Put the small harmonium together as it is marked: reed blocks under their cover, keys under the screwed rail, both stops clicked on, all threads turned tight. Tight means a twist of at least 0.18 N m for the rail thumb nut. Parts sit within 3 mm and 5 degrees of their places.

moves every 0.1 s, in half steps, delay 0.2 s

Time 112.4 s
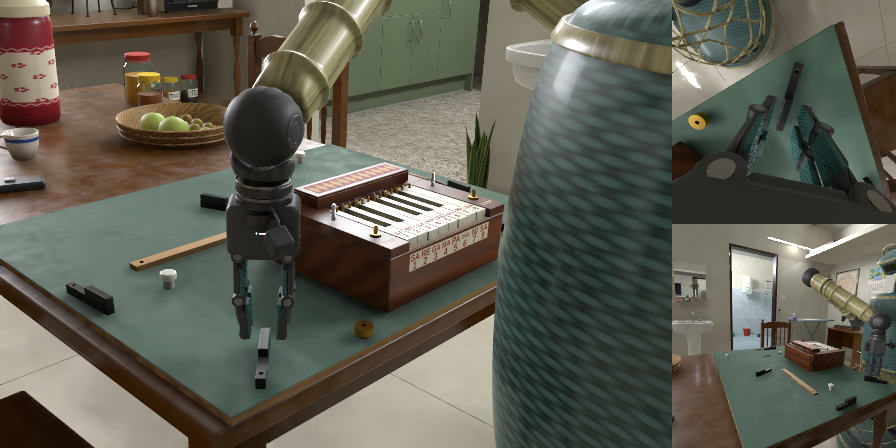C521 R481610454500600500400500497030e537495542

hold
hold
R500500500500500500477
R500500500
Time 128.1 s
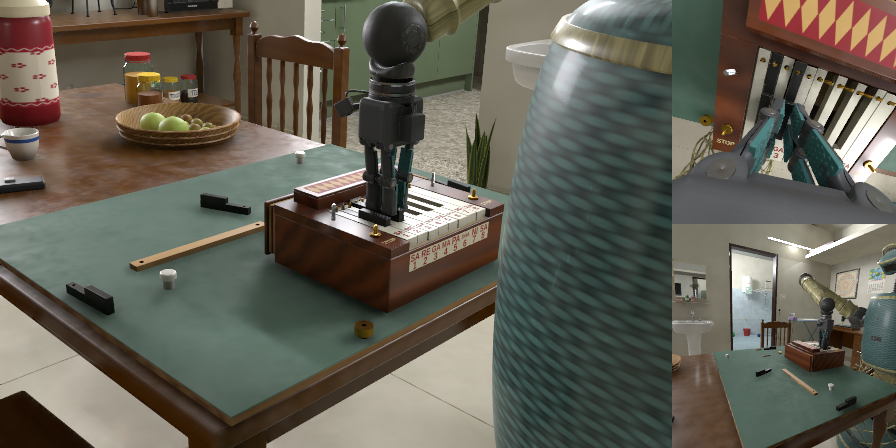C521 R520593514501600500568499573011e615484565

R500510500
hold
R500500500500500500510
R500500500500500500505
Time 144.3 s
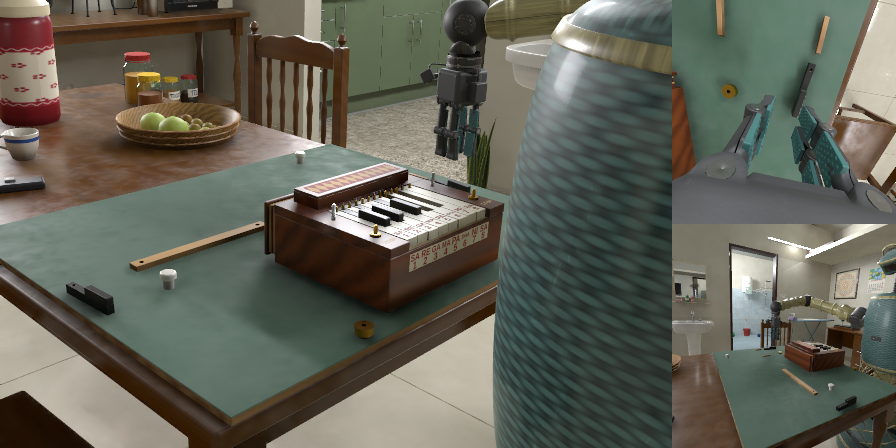C521 R558600608500600499577501563034e670523568

hold
R501506498
hold
hold
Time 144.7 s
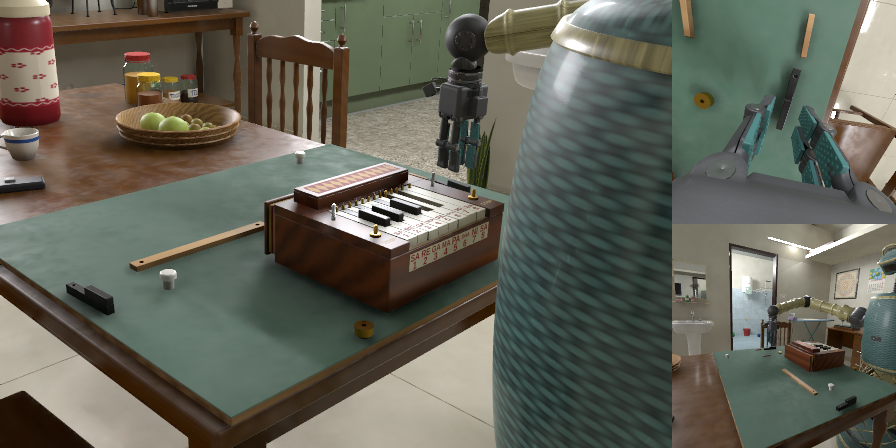C521 R560607613500600500578500563034e669525568

R500508496500502500496
R503520495498502499500
R504534493
R503538495
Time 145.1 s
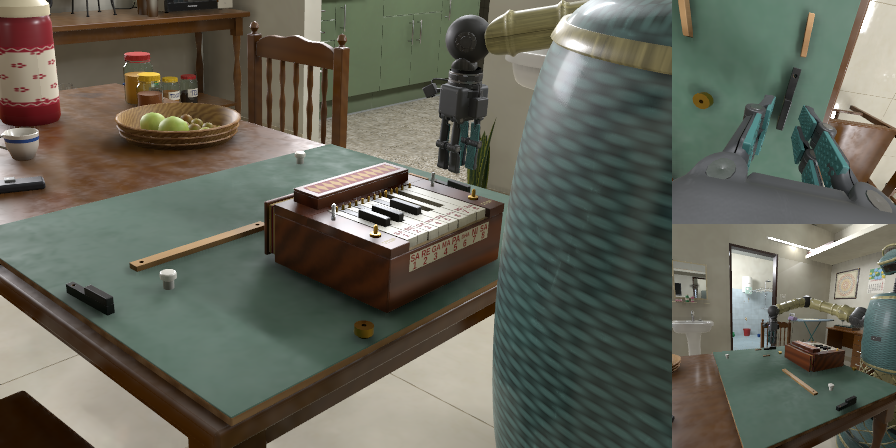C521 R560608612500600500578500562031e669525568

R500530496
R501516498
R498506499
hold
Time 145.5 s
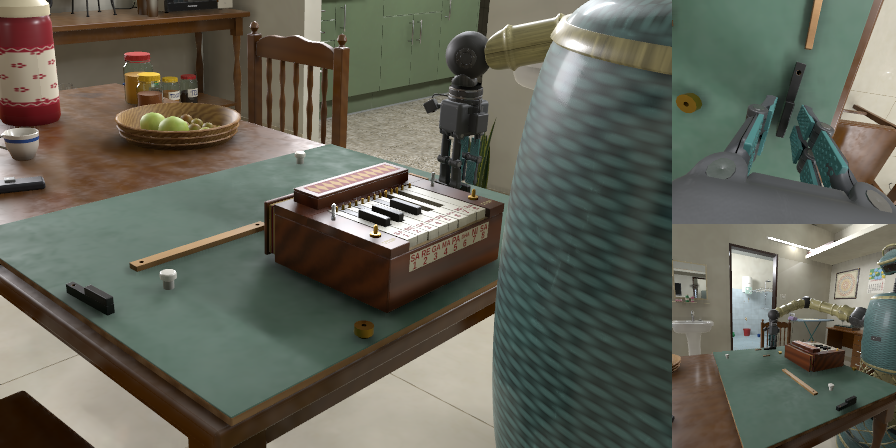C521 R561615611500600499578500562030e669526569

hold
R500498500501500498476
hold
hold
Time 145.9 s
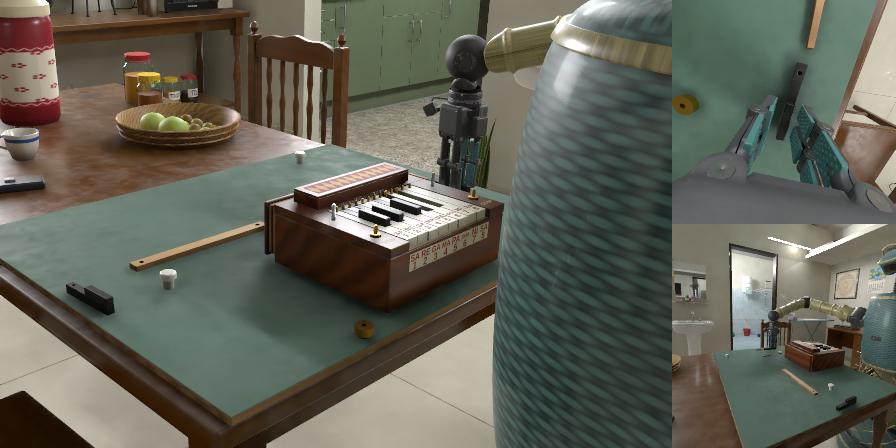C521 R561616611500600499578500562030e669527569

hold
hold
hold
R499486497
R499470497
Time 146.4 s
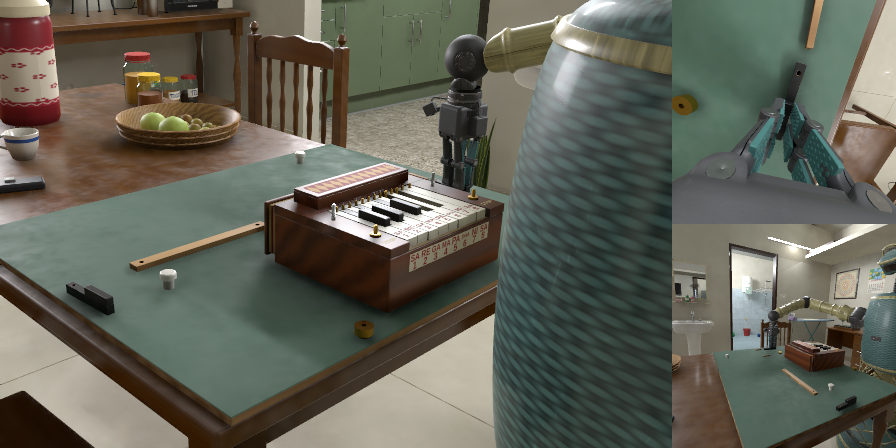C521 R561616612501600500578500562011e668526569

R499446497
R497426493
R492406476500498500500
R483402453498496499500
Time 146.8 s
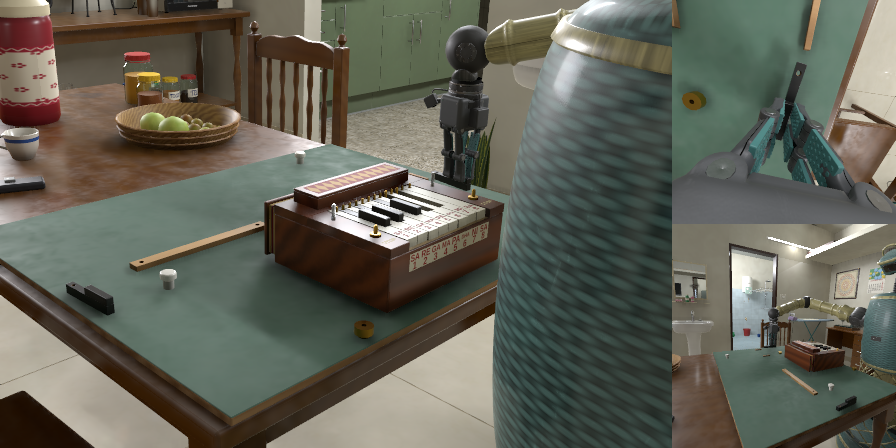C521 R561610611501600500578500562011e670525568

R473420423498496499500
R464446401498494499500e492478497
R460466389498494499500e486478500
R458478385498494499500e477472502
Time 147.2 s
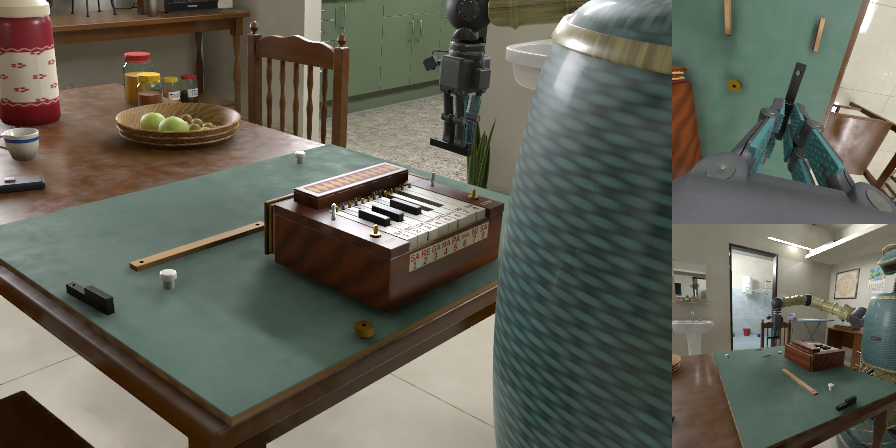C521 R558591602501600499577500564011e671520566

R457482382498494499500
R457484382
R459484383496496500500
R458484380496494500500
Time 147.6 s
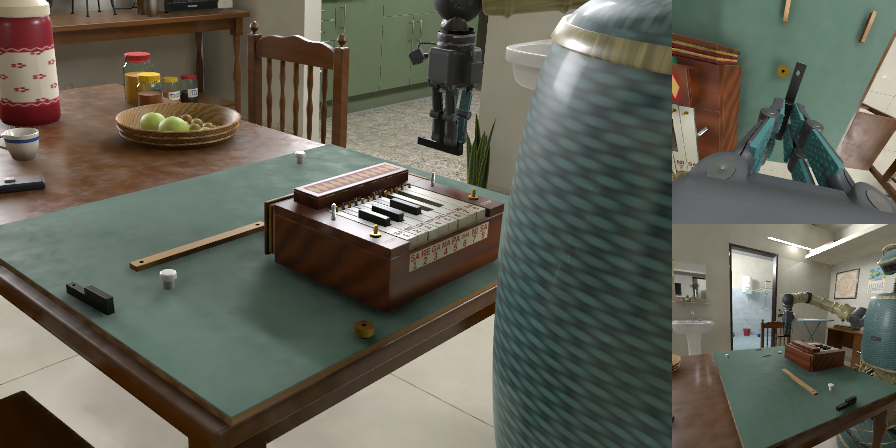C521 R549585578502600500574499567011e667514566

R458484380496494500500
R457484382498494499500
R459488383498494499500e431448501
R459496386
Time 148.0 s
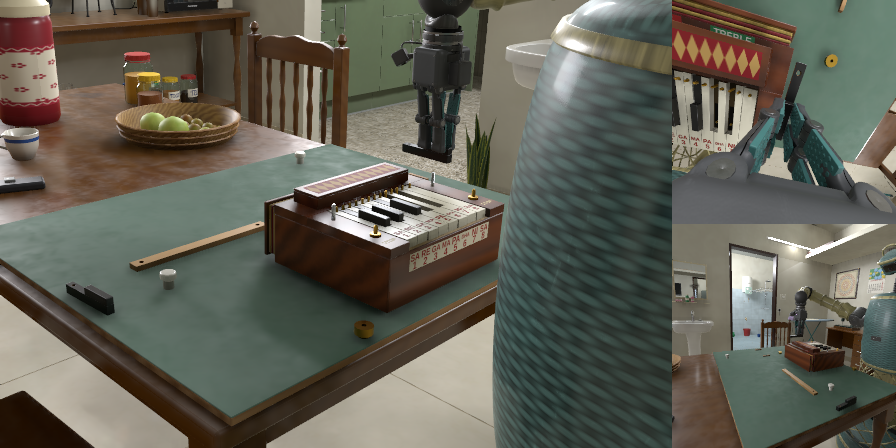C521 R541582553502600499572499570011e657503566

R467516407497496501500
R475534432
R486538463497498501500
R495530485
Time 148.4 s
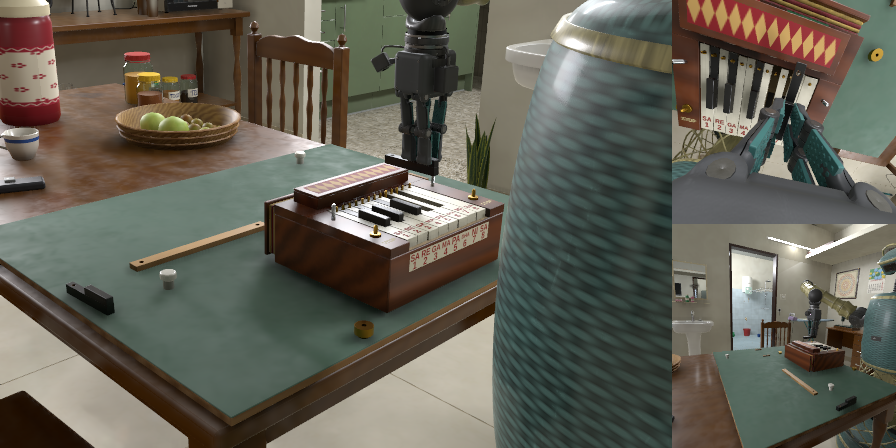C521 R533581531503600499569498572011e642492566

R499516494
hold
R498500499
hold
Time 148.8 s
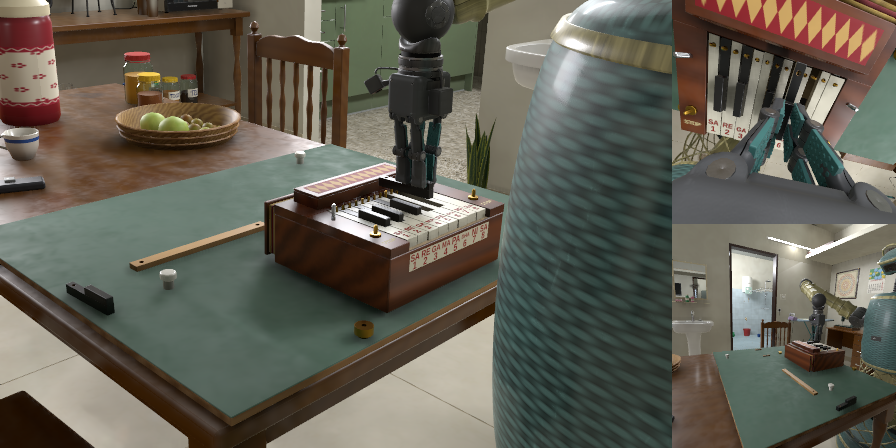C521 R531587526503600498568499573011e636491567

hold
R500504500
R500508500
R500508500
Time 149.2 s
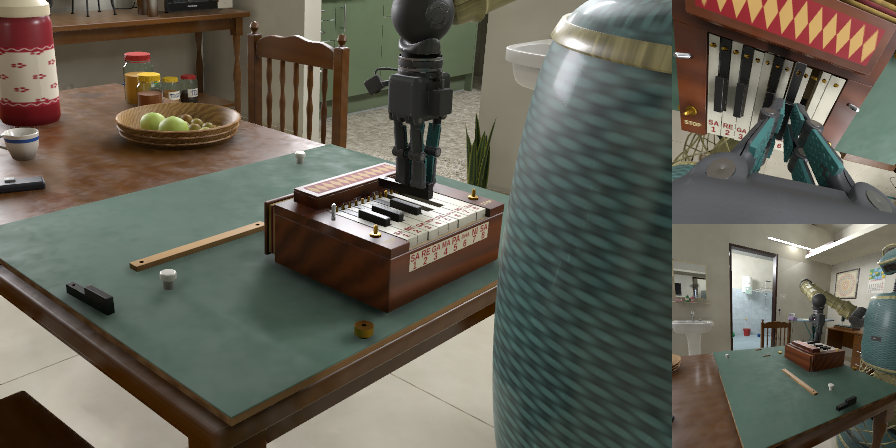C521 R531587526503600498568499573011e636491567

R500506500
R500506500
R501506498
R500500500
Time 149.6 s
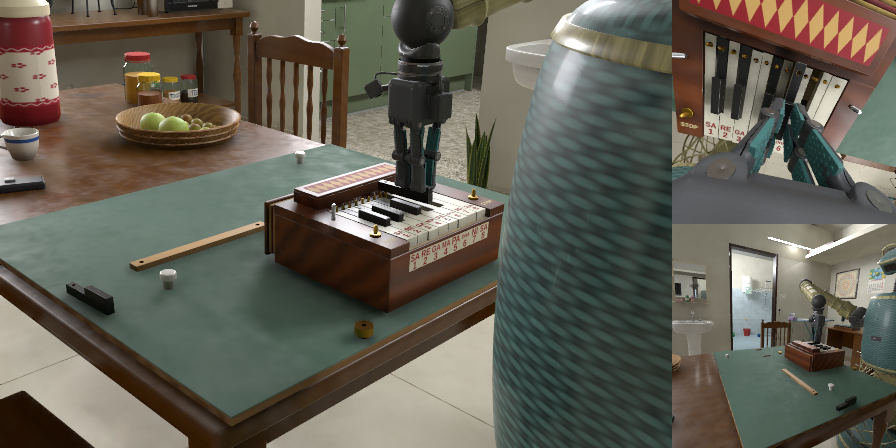C521 R531589526503600498568499573011e636492567

hold
hold
hold
hold
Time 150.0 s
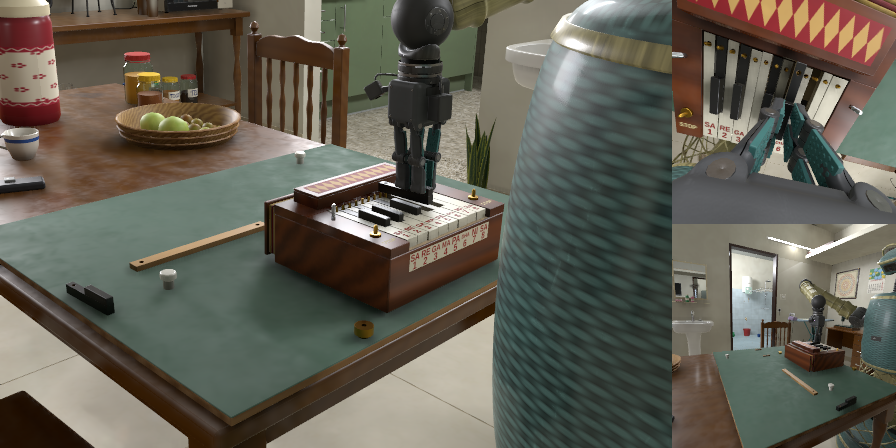C521 R531589526503600498568499573011e635492567

hold
R498498499
R499492497
R501486498
R500488500
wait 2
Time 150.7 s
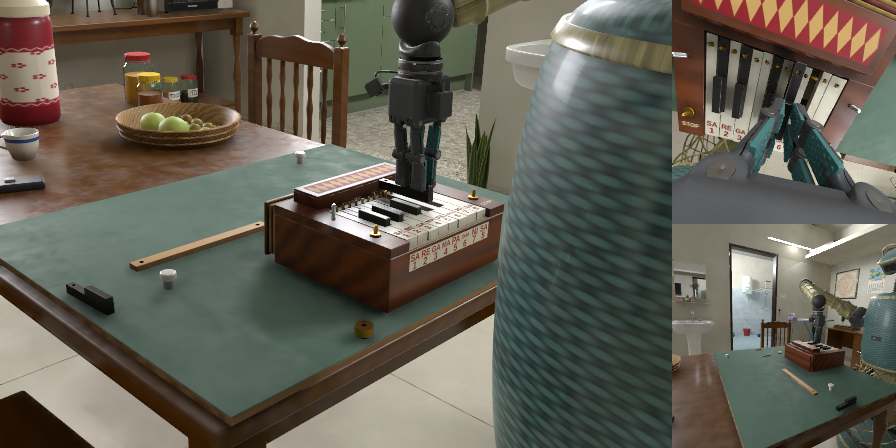C521 R531588526503600498568499573011e636492567

hold
hold
R501502498
R499504497
R499506497
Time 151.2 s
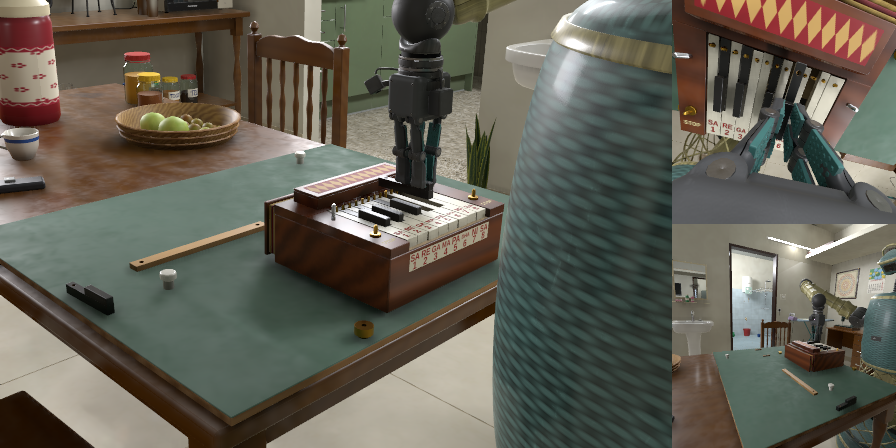C521 R531587526503600498568499573011e636491567

hold
R500504500
R500506500
R500506500
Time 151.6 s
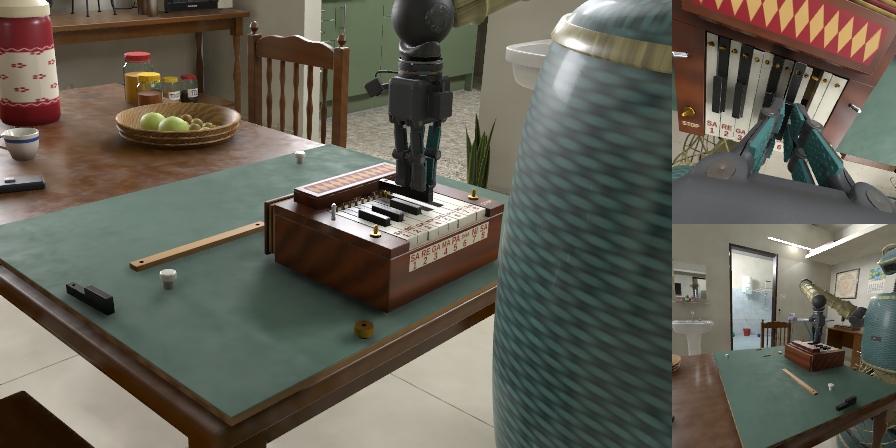C521 R531588526503600498568499573011e636492567

R500504500
R501506498
R499510497
R498510499
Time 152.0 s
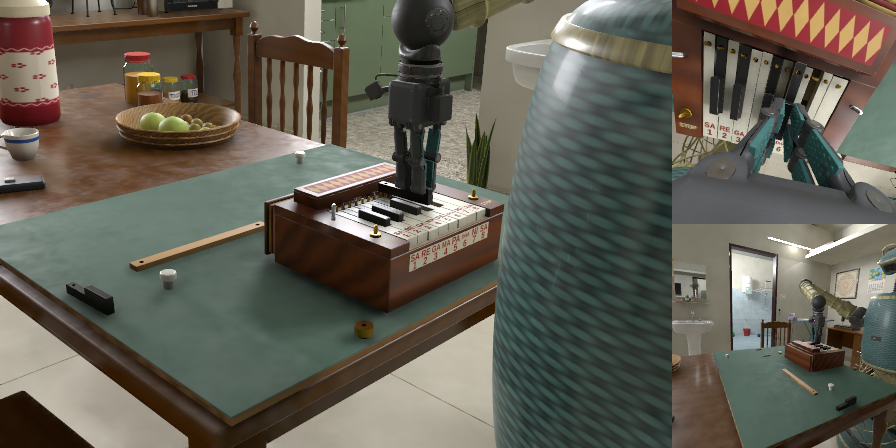C521 R531589526503600498568499573011e635492567

R500508500
R500506500
R501506498502500501500
R499508497
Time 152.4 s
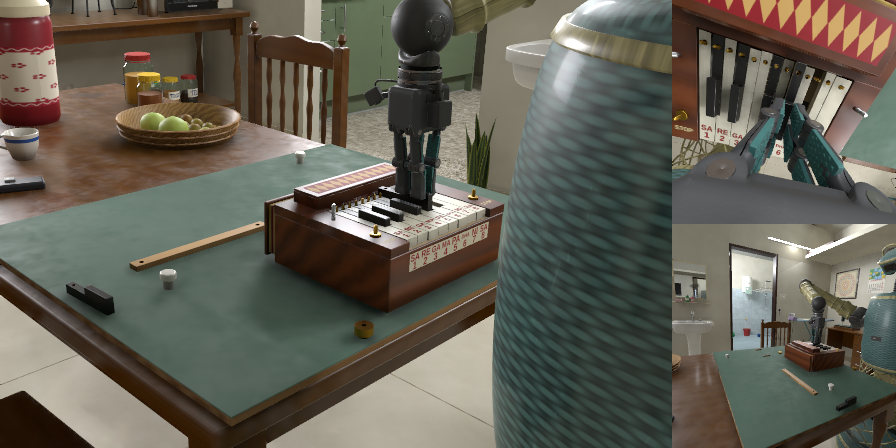C521 R531591526503600498568499573011e635492568

R499506497501500503500
R500506500501500503500
R500506500
R500506500502500501500
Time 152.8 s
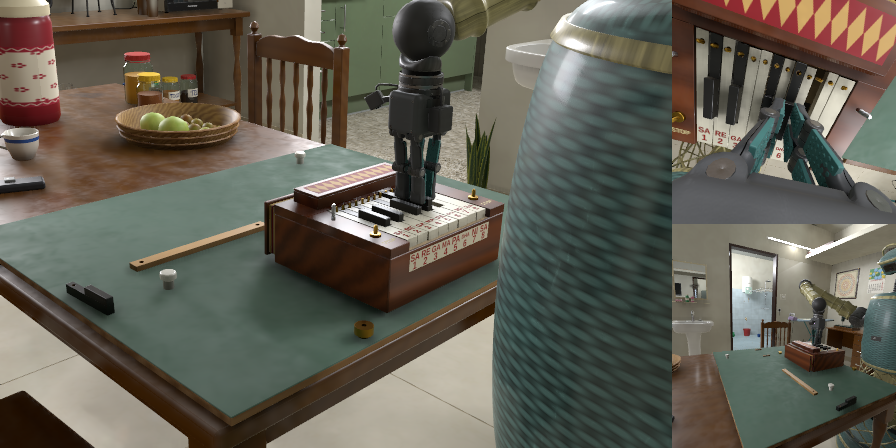C521 R531593526502600499568499573011e634493568

R500506500
R501504498
R501502498500500500510
R498500499500500500505
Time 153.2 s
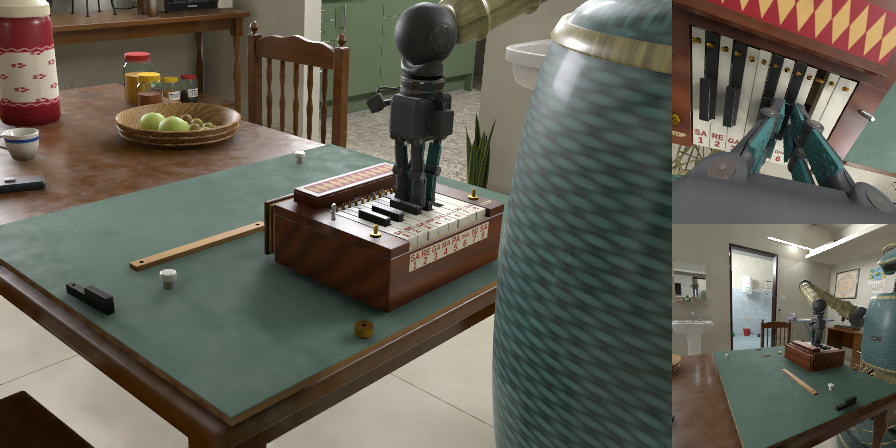C521 R531594526501600500568500573011e635493568

hold
hold
hold
hold
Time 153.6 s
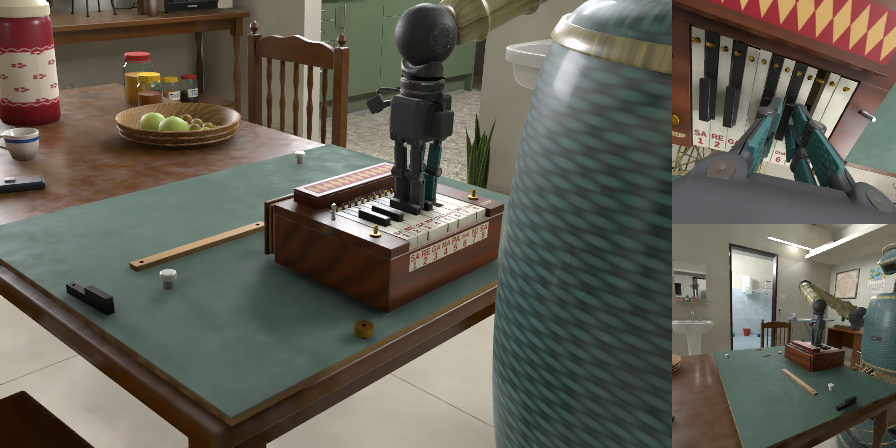C521 R531595526501600500568500573016e634493568

R500486500
R498468499
R492442495
R478430490500500500518
R440450476
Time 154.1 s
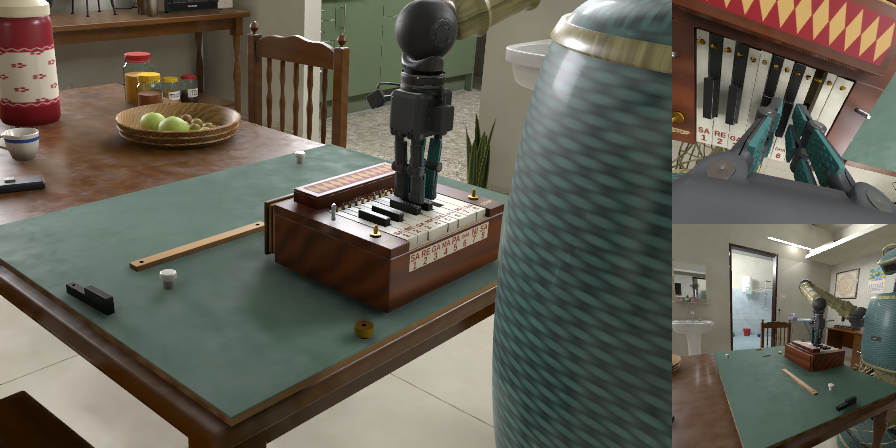C521 R531592526501600500568500573016e636492567

R403484459e379456489
R380508449501498498500e350462489
R380518449
R382520450499498502500
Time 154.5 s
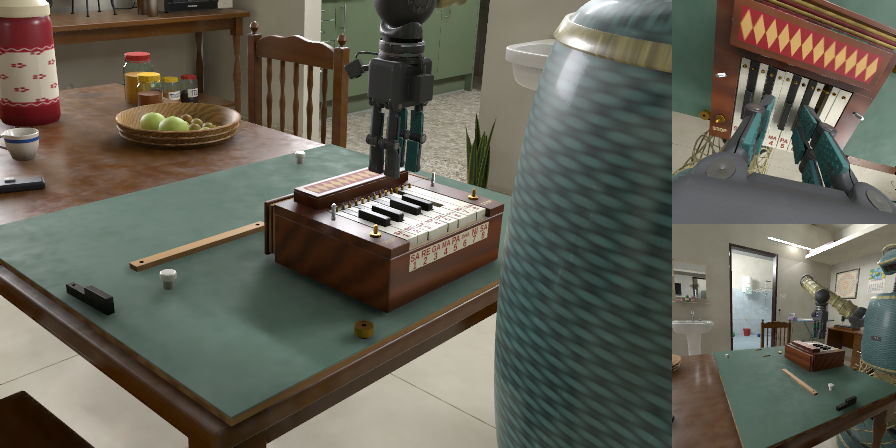C521 R519581521501600500568500573034e623484564

R382520450
R380520449501498503500
R380520449501496503500
R382520450
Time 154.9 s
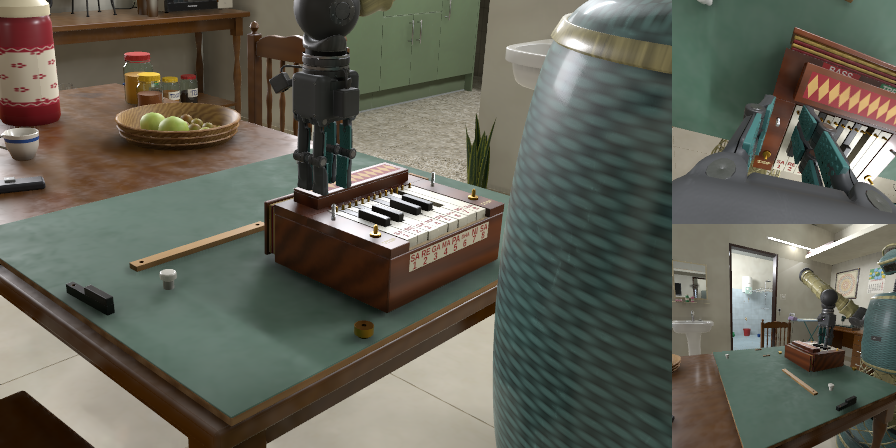C521 R494585511502600500568499574034e591479559

R379522451
R381522452501498503500
R382520450
R380520449500498504500
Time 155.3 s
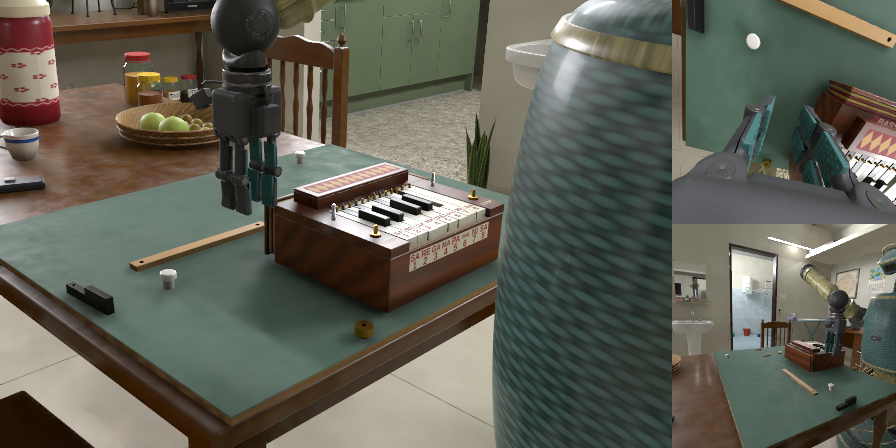C521 R468589500502600500566499575034e564481551

R379522451
R381524452499498502500
R389528455
R417544466501498503500
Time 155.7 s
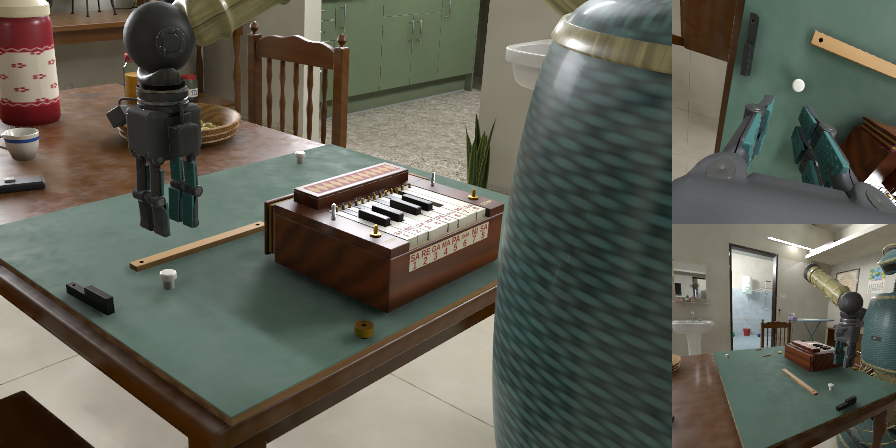C521 R443594489501600500565500576034e540488540

R447560478
R475554491
R491538499
R500518500
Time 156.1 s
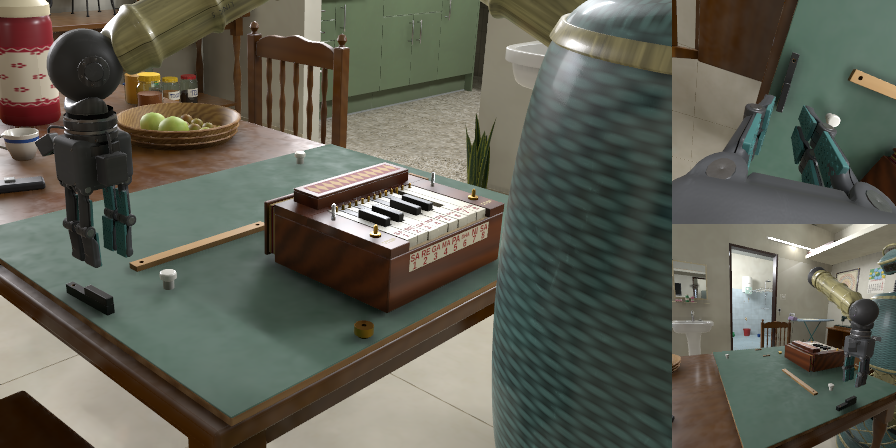C521 R425603481501600499564500577034e523498531

R502506501
hold
hold
hold
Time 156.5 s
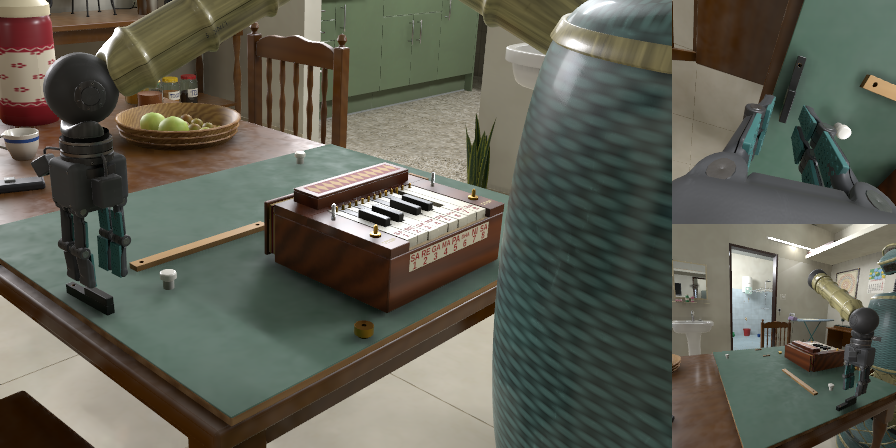C521 R423608481500600500564500577034e521500531

hold
R496508502500502500496
R493518507
R493532507
R496538507501500498500
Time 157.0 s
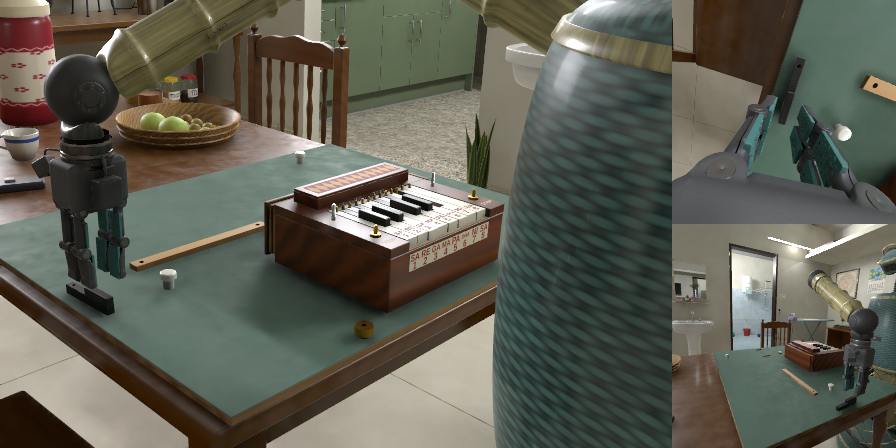C521 R423609482500600500565500576030e521501531

R498530503
R497516501
R500506500
hold
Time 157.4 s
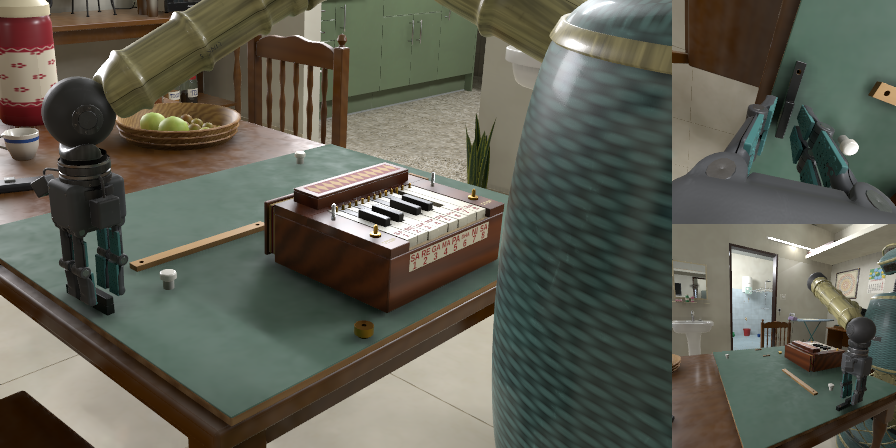C521 R422616483501600500565499576030e519505531

hold
R501500498500500500476
hold
hold
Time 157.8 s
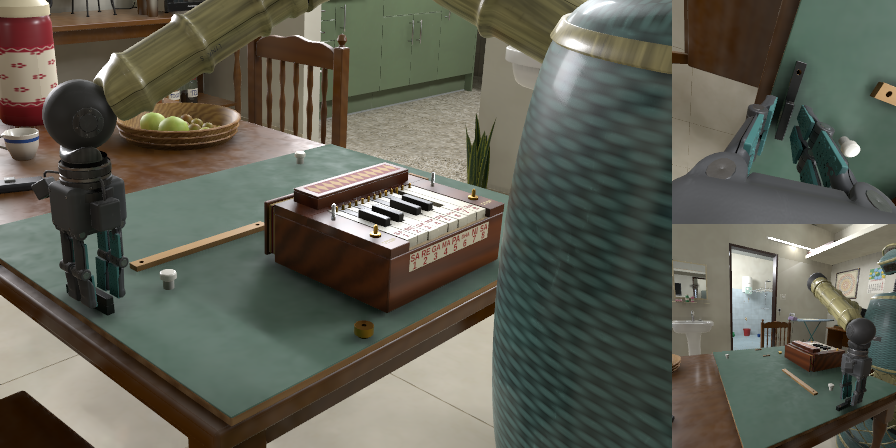C521 R422616483501600500565499576030e518505531

hold
hold
hold
R500486500
R500468500
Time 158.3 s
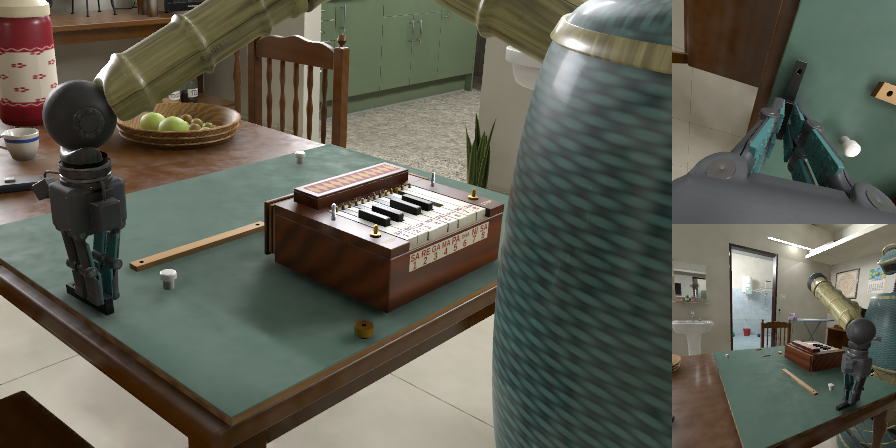C521 R422616483501600500565499576011e518505531

R508442503
R521426509
R551422521500502500500
R581432533
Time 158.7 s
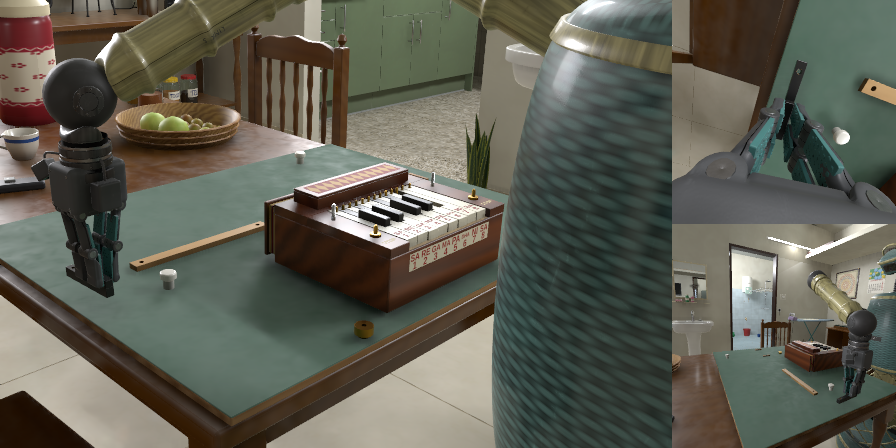C521 R423607483501600500565500576011e521502531

R602448544
R613464549498500496500
R616472548498502496500
R616472548
